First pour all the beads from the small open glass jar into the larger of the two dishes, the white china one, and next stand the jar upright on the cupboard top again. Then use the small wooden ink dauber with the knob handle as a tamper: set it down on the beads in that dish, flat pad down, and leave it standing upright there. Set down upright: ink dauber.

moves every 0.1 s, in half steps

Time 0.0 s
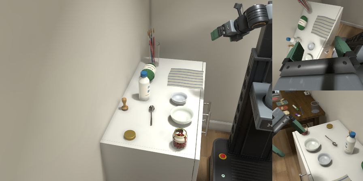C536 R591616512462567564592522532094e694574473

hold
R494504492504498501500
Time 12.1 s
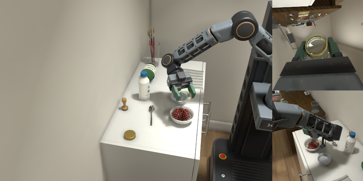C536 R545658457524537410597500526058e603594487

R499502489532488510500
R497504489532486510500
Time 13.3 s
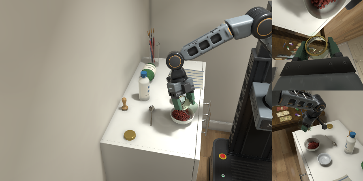C536 R543664448520592466585501553058e610586471

R495510484530486518500
R494510486529488520500
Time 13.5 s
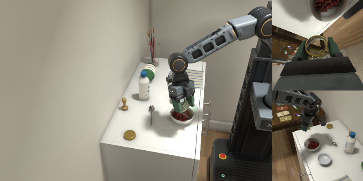C536 R542665446515596478582500557058e612585468

R492510485527488521500
R492510485527486521500
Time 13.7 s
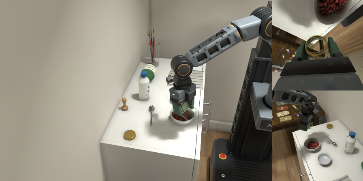C536 R541666444508599489579500561058e613584465

R492508485527488521500
R492508485524488523500
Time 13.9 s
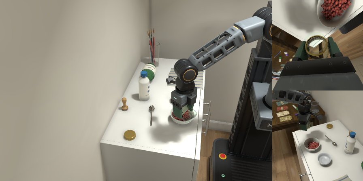C536 R540667442500600500576500564058e615584463

R494510486524486524500
R494510486524486524500
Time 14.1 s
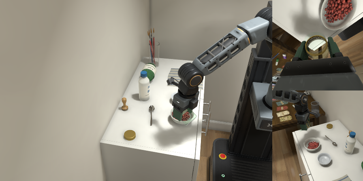C536 R539668441491599509573500568058e616583460

R492508485524488524500
R492508487524488524500
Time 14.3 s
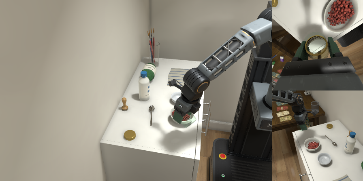C536 R538669439481597518570500572058e618583458

R492510485523488526500
R494510486521488526500
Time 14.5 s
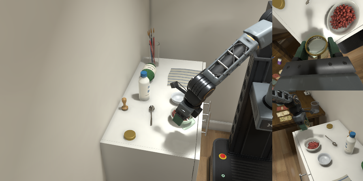C536 R537671438471592526566500575058e619583456

R494508486521488526500
R492508485520486528500
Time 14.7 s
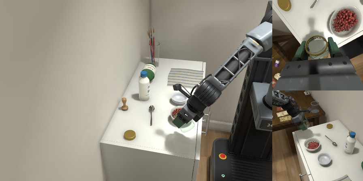C536 R537672436461586532563500578058e619583453

R492510485520486528500
R494510487520488528500
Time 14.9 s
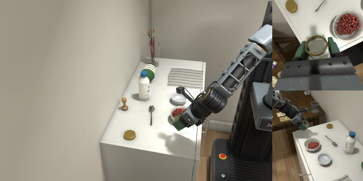C536 R536673435450579536558500581058e620584451

R494512487519488527500
R494512487518486529500
